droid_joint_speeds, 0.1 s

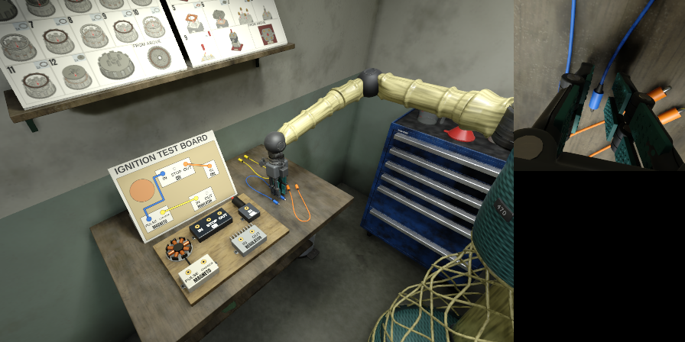R joints 89 53 73 92 96 73 79, 771 -330 34, -8 8 -99, -66 -75 -1, 24. Torso joints 734. Camera 734 532 803, 12 -79 -61, -99 -12 -3

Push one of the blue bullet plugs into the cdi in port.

[-0.02, 0.00, -0.02, -0.01, -0.01, -0.03, 0.00, 0.78, 0.000]
